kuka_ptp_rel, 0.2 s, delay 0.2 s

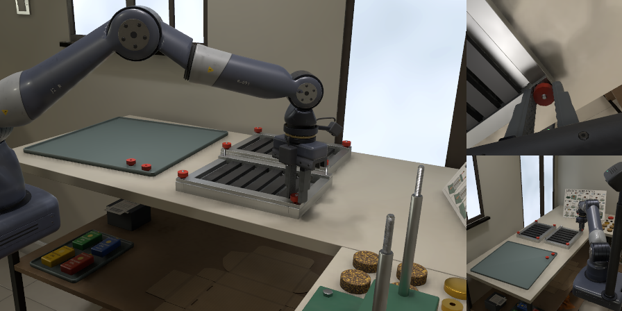R joints 58 66 37 0 77 -38, 394 -548 50, -1 0 -100, -34 -94 0, 24. Torso joints 511. Base. Camera -505 -889 445, 83 46 -31, 49 -87 1

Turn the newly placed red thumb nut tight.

PTP_REL {A1 -0.03, A2 0.08, A3 -0.14, A4 -0.09, A5 0.14, A6 23.75}
GRIP(17.8)
